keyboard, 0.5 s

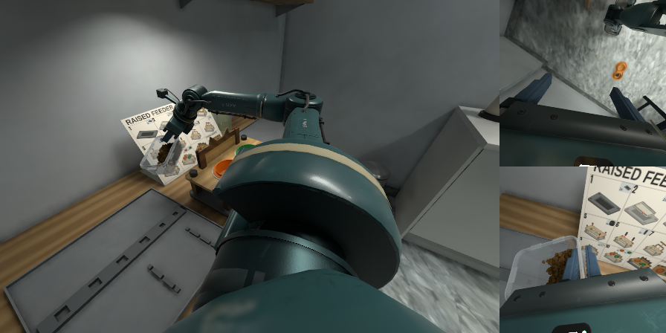R -294 308 582, -67 71 21, 11 -18 98, 12. L -325 266 -415, -1 100 0, 99 1 -13, 110. Base. Head -73 37. Camera 541, 0 60 80, 100 0 0

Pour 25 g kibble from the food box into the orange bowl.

R> d96 r45 w48 i3 q8 l4 x12
